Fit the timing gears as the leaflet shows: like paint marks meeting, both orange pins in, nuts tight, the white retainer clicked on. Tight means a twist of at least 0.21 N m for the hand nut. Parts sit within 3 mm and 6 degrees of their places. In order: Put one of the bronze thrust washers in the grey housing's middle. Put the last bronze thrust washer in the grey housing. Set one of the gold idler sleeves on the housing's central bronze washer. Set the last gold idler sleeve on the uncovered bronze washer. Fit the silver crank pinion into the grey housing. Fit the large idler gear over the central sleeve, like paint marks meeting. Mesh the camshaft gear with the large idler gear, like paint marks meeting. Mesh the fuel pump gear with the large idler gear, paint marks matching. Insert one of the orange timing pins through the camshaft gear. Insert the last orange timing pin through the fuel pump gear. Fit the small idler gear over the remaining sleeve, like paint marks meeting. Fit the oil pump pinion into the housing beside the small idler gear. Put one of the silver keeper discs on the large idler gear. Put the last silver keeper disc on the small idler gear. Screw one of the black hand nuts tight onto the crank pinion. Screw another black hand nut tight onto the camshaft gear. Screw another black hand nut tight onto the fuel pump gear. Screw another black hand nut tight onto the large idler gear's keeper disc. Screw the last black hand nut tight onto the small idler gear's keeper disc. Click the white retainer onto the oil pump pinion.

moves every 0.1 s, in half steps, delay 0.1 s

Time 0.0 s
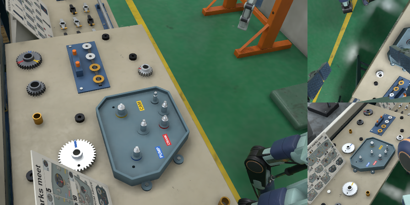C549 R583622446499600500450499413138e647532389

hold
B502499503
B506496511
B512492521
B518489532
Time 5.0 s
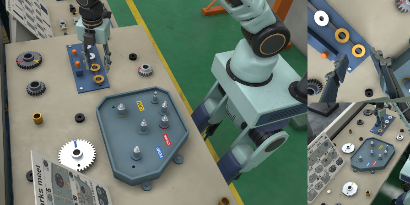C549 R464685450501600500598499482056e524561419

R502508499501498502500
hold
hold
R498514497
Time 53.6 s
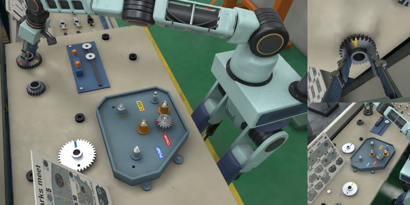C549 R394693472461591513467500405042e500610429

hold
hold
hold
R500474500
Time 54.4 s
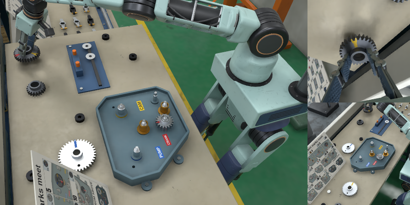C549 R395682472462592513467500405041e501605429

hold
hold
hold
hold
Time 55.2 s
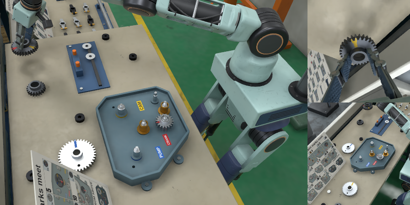C549 R394676472462591513467500405041e502601429

hold
R508474497501494502500e502484489
R514454492501486502500e507462482
R529450481501476502500
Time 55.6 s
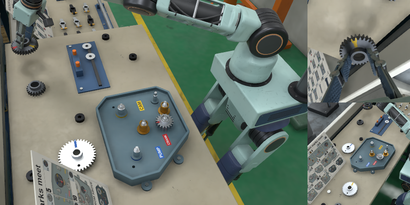C549 R395674472461591512471500404041e502600428

R544468472500468500500
R554486465499464498500
R556490464502464499500
R557494463502464499500
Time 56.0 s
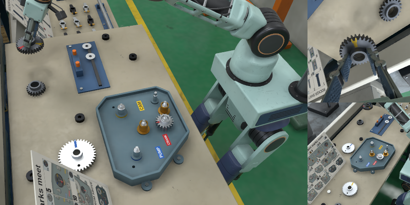C549 R404668465459591502495500400041e507585423

R556494464499464498500
R555494467499462498500
R554494468500464500500
R554494465500464500500
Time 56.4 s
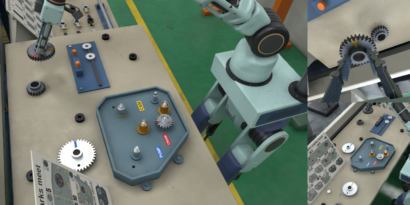C549 R416668458460591491523501403041e514573423

R554494465499464498500
R554494465499464498500e521472505
R552494467500464500500
R553494464500464500500
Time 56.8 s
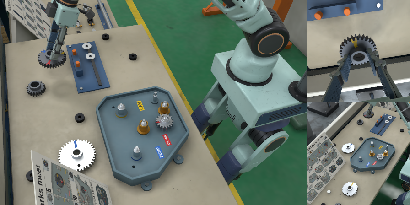C549 R428668450464591481548501412041e520565424

R554494465500464500500
R554496465499462498500
R552496467499464498500
R551494465500464500500
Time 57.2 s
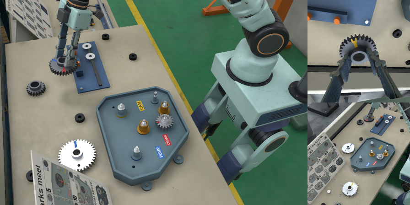C549 R439668442471591472571500429041e525559426

R553494464500464500500
R553494464498464501500
R553496464497464500500
R551494465499464498500
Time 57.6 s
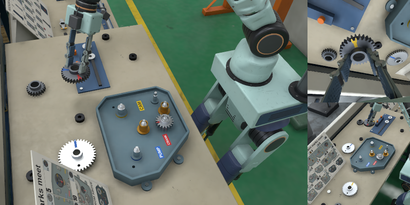C549 R450668434479591465587501451041e529555426

R551496465500462500500e511490492
R548494464498464501500
R551496465500464500500
R553494464500464500500
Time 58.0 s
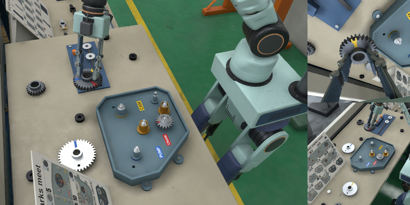C549 R461668426490591461597501477041e532552425

R552494462499464498500
R550496463499464498500
R550496463498464501500
R552494462498464501500
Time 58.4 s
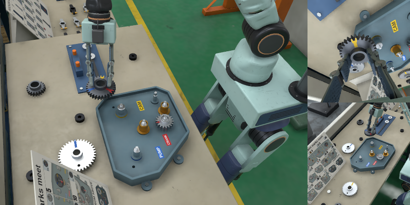C549 R472668417501592460600501505041e536550424

R553494464499464498500
R550496463499464498500
R548496464497464500500
R552494462497464500500
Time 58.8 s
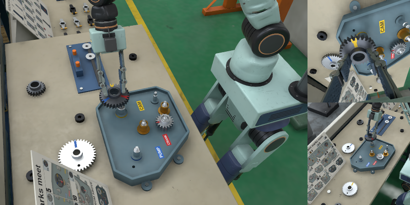C549 R483668409512591462595501533041e539547422

R552494462500464500500
R552496462500464500500
R549494462499464498500
R552494462499464498500
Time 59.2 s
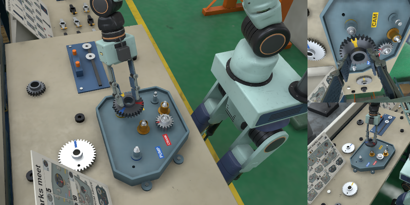C549 R494668400522592467582501558041e543545419

R548498464499466498500e515494479
R540508470497472500500
R526514478497480500500
R515510489
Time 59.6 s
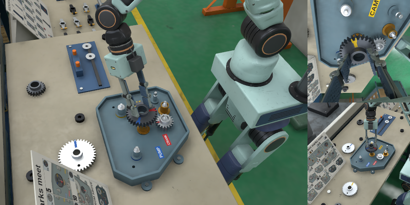C549 R504670392530591472566501575041e545544415

R504500499500498500500
R501496502
hold
hold
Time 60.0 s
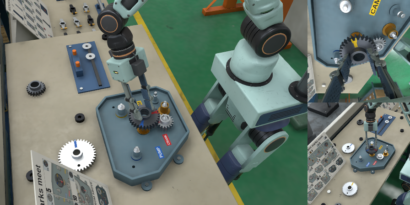C549 R505671392530591473564501577041e545545414

hold
hold
R498498501
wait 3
R500506500
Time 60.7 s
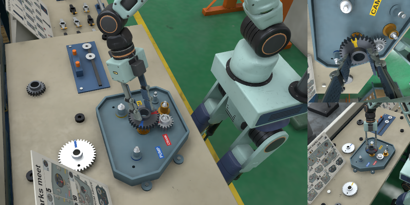C549 R505671392530591473564501577041e545545414

R502518499503500500500
R502522499
R500520500500500500500
R501518502
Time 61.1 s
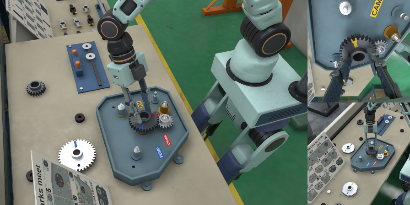C549 R505675391530592474564500577041e543546413

R501520502
R500518500
R500518500
R498518501
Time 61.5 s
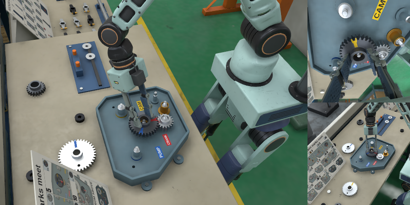C549 R505681391530592474564501577041e539548413

R500518503
hold
hold
R500496500
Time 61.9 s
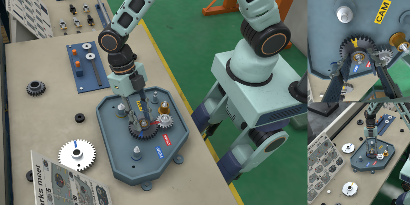C549 R505685392530592474564501577041e536551413

R500496500
R502500499500500500514
R502500499500500500510
hold
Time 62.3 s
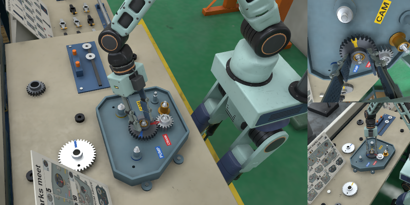C549 R505685392530592474564501577041e536550413

hold
hold
hold
R500478500
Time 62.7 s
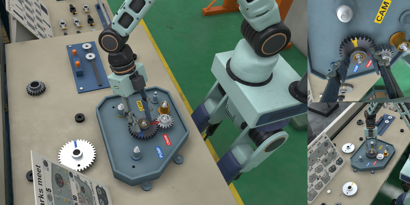C549 R505685391530592474564501577051e536551413

R502456496500500500505
R511442475502500503500
R521442447504500505500
R532462425508500507500
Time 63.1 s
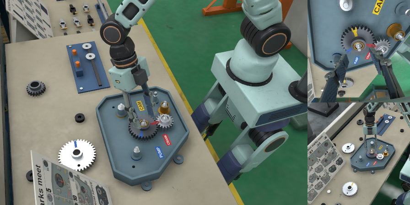C549 R506675388529592475564501576056e543546413

R536486411509500508500
R539500404509500508500e539490459
R539502404508500511500
R540504406508500511500
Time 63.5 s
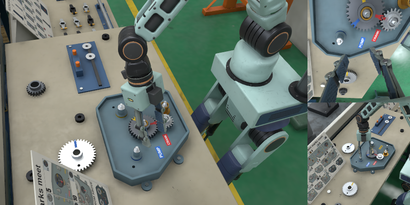C549 R514672368522596481564500576056e553542406

R540502406507500510500
R539502404507498510500
R539502404508500511500
R542504405508500511500
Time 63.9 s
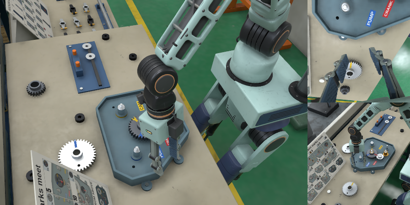C549 R523673347515598488564500577056e559542397

R540504406508500511500
R539506404508500511500e529520439
R537514408507500510500e530528433
R535540422507500510500e522536429
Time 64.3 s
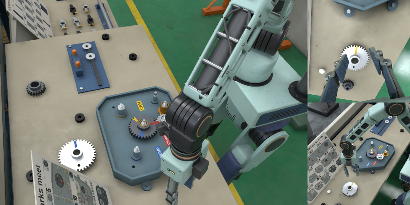C549 R532674326507600495564500577056e565546384

R525560442505500511500
R514562465503500508500
R506548488502500503500
R500526500500500503500
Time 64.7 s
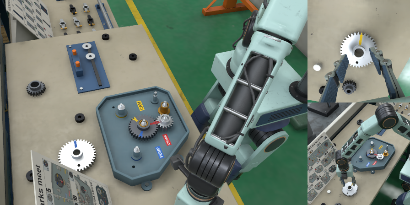C549 R536686315501600500564499577056e568554370

hold
hold
R500498500
R502502499
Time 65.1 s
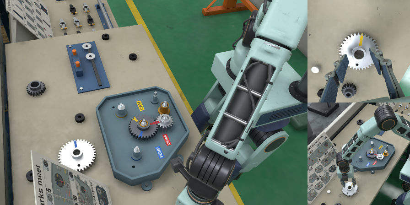C549 R536688315500600500564500577056e568556368

R503512498
R505524494
R504528495
R502528499
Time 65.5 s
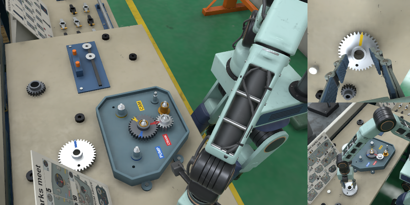C549 R537691314500600500564500577056e568557367

R500518500
R500506500
hold
hold
R500500500500500500470
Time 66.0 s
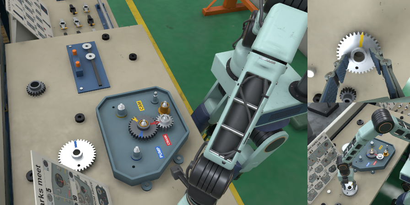C549 R537694314500600500564500577056e567559365

hold
hold
hold
hold
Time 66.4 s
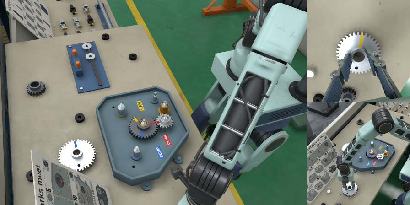C549 R537694314500600500564500577040e567559365

hold
hold
hold
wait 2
R500474500
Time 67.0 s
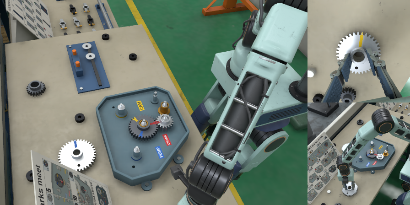C549 R537694314500600500564500577039e567559365

R500444500
R499414498
R499402498
R499434498
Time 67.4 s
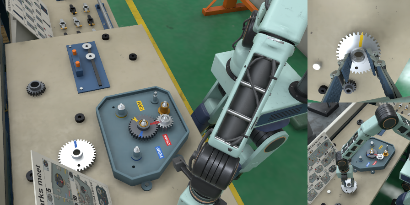C549 R537682314500600500564500577039e569555369

hold
R501496502
R500494500
R500488503500502500500
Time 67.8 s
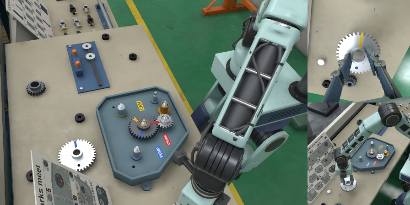C549 R537677314500600500564500577039e570551373

R496470505500508500500
R494454509500516500500e516484518
R488454521500526500500
R483466535500534500500
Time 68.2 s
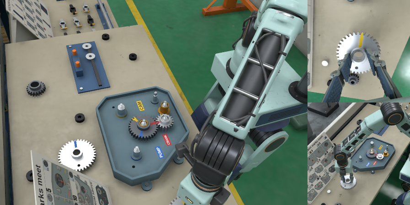C549 R536672315500600500571500571039e572550375

R478478544500538500500
R476488545500538500500
R476492545500536500500
R476492545501536502500
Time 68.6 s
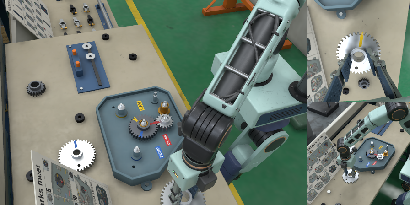C549 R531669325500600500588500548039e573546380

R476492545501536502500
R476494545500536500500
R474494546500538500500
R476492545500538500500
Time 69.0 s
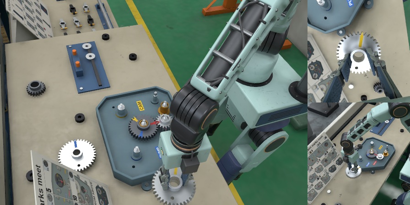C549 R526669334500600499598500521039e572544384

R479492545502538499500
R476492545501536502500
R474494546501536502500
R476492545500536500500e500496507
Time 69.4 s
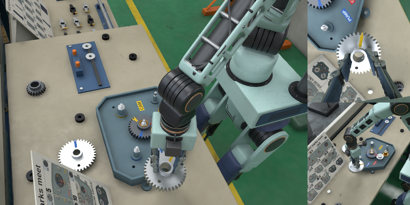C549 R521669344500600500600500493039e572542388

R477494547500536500500
R478492544501538502500
R476492545500538500500
R476492545500536500500
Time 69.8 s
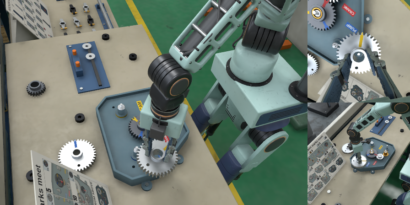C549 R515669354500600500593500464039e572541389

R477494547500536500500
R479494545501536502500
R476492545501536502500
R476492545500538500500
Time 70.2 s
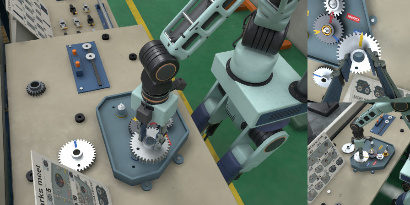C549 R510669364499600500580500440039e570541392

R478494544500538500500
R476494545500538500500
R478494544500536500500
R476492545501536502500
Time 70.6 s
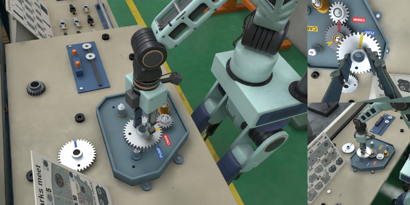C549 R505669374500600499559500419039e568540393

R476492545501536502500e492506496
R476492545500536500500
R476494545500538500500
R476494545501538502500
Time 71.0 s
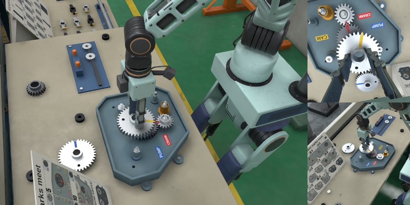C549 R500669384500600500534500406039e566541393

R478494544501536502500
R476492545501536502500
R476492545500536500500
R476494545500538500500
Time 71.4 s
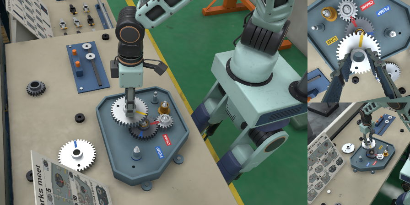C549 R494669394499600500506500400039e563542393

R478494544500538500500
R476494542501536502500
R480504537501530502500
R485512531501522502500
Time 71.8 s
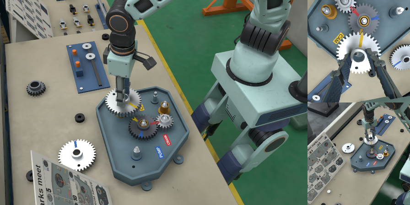C549 R489669403500600500478500402039e558544392

R493508518500512500500
hold
hold
hold
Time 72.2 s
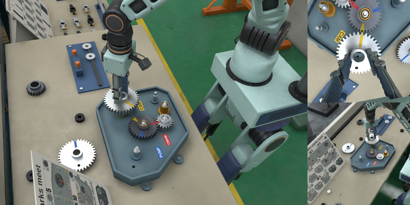C549 R488672406500600500471500404039e555546392

hold
R500504500e494508492
R500516500498502501500
R500522500
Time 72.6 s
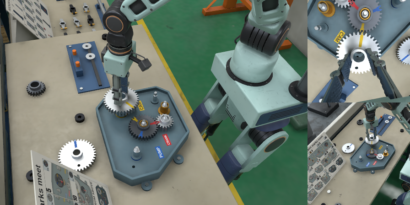C549 R488673406500600500471500404039e554547391

R500518500
R502516499
R502516499
R501516502
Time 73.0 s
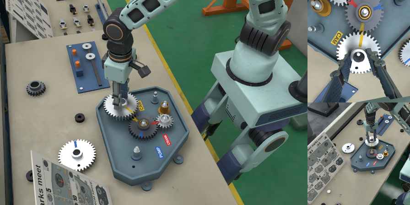C549 R488679406499600500470499405039e551549389

R500516500
R500516500
R502514499
R501506502
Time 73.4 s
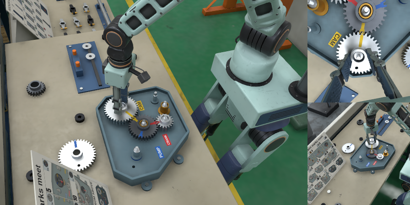C549 R488684406499600500470499405039e547551389

hold
hold
R502494499
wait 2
R500500500500500500515
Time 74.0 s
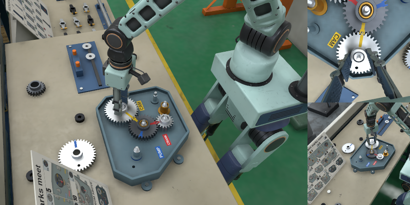C549 R488685406499600500470499405039e547552388

R500500500500500500510
hold
hold
hold
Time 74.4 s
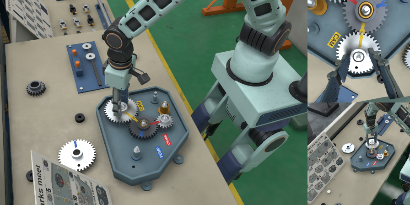C549 R488685406499600499470499405050e546552388

hold
R500476500
R496450495500498500500
R482436476500490500500
R464442454499478498500
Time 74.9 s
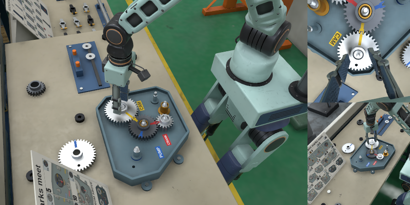C549 R487680406499600499470499404050e550550389

R447466435500470497500e493516478
R439492423502464499500e474534465
R438506419500462500500e465540466
R436508420500462500500e463542473
